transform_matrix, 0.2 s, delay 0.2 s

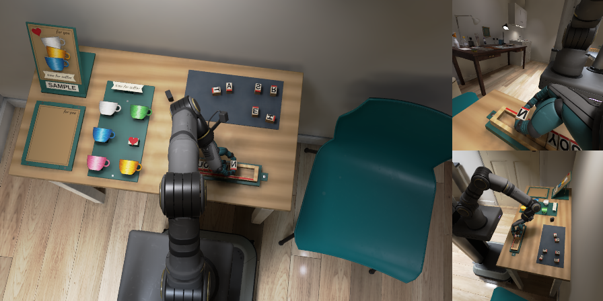R 385 -70 878, 6 -63 -77, -100 -8 -1, 11, tips 13 22 104, 13 56 105, 5 37 52. Base. Camera 122 -77 2068, 25 2 -97, 13 -99 1
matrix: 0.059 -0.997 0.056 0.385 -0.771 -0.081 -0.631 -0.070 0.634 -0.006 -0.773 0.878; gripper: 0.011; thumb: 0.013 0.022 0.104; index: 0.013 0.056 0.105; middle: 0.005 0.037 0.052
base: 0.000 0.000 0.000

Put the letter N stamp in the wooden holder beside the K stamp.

matrix: -0.012 -1.000 0.000 0.380 -0.773 0.009 -0.634 -0.069 0.634 -0.007 -0.773 0.878; gripper: 0.000; thumb: 0.015 0.035 0.100; index: 0.014 0.045 0.102
